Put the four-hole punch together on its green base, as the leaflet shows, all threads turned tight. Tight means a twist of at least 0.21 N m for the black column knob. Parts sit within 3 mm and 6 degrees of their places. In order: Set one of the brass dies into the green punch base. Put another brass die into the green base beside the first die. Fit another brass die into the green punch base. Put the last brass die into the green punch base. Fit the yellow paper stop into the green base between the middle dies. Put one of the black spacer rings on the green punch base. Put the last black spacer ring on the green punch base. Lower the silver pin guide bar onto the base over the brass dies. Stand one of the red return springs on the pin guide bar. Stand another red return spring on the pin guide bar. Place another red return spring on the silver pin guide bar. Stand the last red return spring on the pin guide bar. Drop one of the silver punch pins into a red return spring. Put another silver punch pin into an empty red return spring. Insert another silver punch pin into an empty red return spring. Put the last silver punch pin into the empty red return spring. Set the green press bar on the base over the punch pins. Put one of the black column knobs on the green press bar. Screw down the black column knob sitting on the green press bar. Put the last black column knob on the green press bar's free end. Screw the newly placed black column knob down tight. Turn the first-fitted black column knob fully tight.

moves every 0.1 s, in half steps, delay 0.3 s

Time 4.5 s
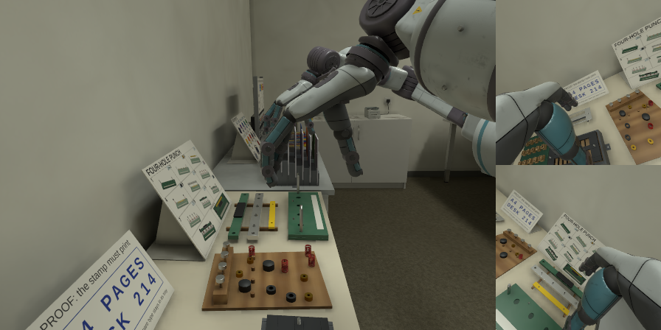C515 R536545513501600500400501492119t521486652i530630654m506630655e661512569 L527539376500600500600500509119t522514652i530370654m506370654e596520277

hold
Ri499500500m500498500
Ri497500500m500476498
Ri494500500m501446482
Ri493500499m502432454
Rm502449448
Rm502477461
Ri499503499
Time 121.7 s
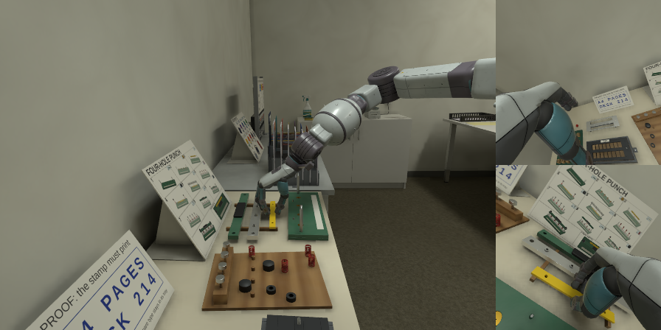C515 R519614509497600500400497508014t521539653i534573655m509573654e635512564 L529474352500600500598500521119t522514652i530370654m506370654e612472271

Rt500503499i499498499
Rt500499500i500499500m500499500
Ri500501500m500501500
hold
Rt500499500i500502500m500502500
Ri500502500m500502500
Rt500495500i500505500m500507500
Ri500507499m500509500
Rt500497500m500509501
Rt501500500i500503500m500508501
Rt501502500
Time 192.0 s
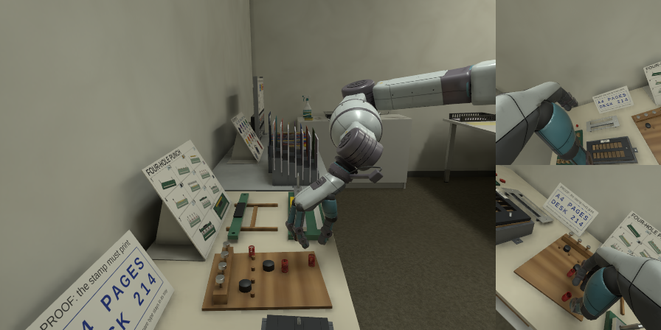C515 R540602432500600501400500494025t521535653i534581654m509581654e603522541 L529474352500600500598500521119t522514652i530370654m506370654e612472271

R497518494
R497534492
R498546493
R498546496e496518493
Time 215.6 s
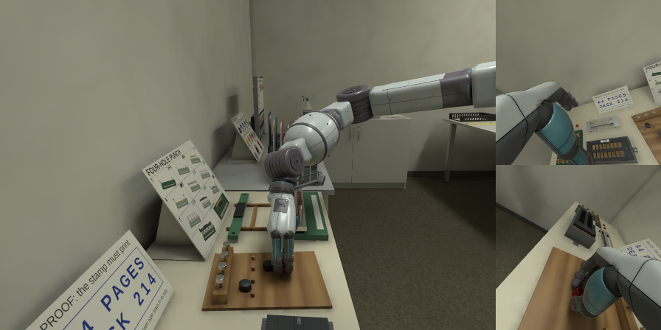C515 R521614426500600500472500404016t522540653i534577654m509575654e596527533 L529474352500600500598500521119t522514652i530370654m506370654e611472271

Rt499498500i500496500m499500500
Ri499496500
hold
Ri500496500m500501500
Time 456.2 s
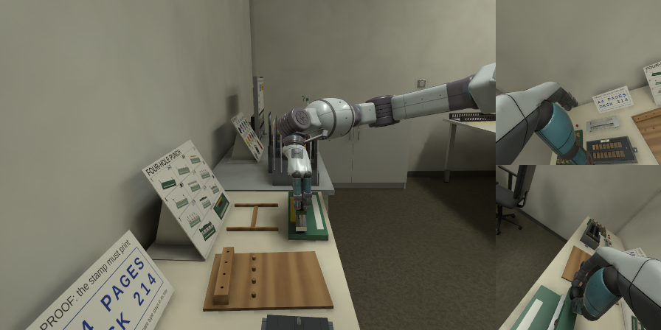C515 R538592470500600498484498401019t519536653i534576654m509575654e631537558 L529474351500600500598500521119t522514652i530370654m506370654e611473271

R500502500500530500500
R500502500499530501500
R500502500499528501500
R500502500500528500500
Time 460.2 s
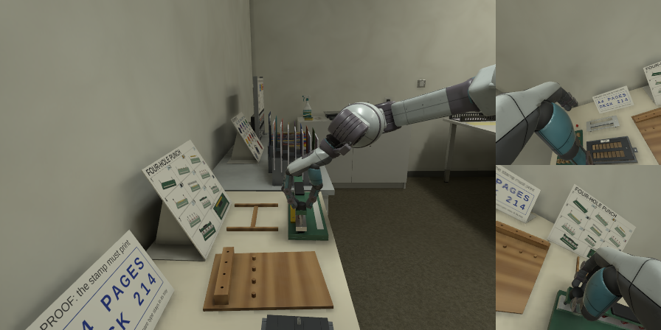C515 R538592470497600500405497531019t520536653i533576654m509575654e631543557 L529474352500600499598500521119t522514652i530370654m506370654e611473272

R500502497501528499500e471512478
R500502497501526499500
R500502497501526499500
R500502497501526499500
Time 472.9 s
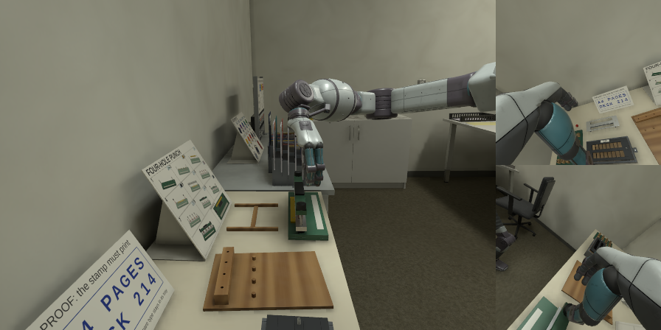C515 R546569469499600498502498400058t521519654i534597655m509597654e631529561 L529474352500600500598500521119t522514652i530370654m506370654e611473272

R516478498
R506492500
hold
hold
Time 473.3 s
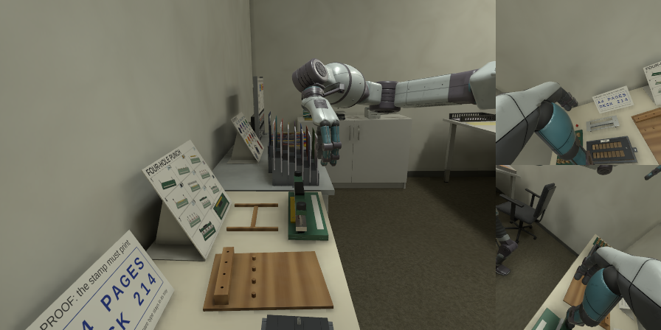C515 R554557468499600498502498400060t521518654i534598655m509598654e635524564 L529474351500600500598500521119t522514652i530370654m506370654e611473272

hold
hold
hold
hold
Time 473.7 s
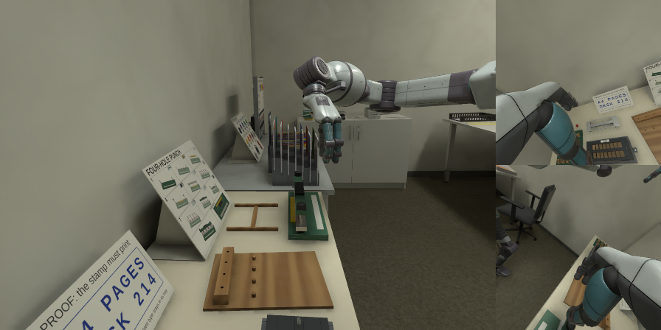C515 R556555468500600498503498400060t521518654i534598655m509598654e635523564 L529474352500600500598500521119t522514652i530370654m506370654e611473272

hold
hold
hold
hold
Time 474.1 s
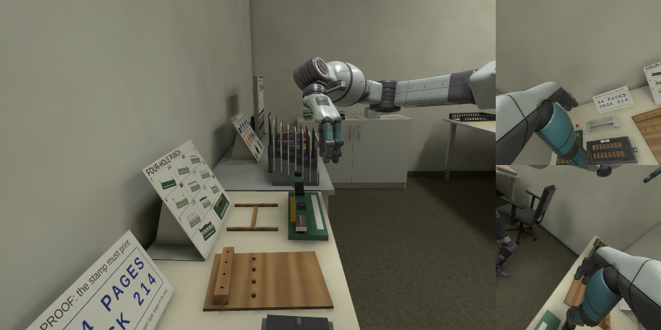C515 R556555468500600498503498400060t521518654i534598655m509598654e635523564 L529474352500600500598500521119t522514652i530370654m506370654e611473272

hold
hold
hold
hold
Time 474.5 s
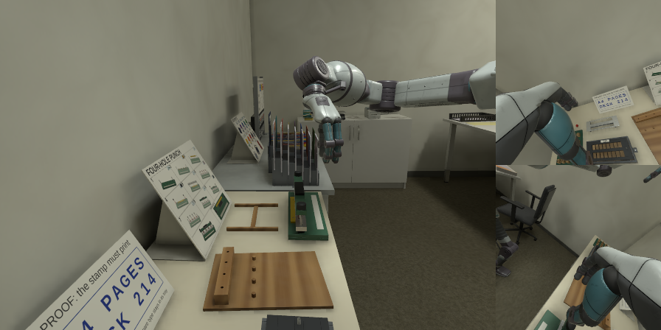C515 R556555468500600498503498400060t521518654i534598655m509598654e635523564 L529474352500600500598500521119t522514652i530370654m506370654e611473272

done
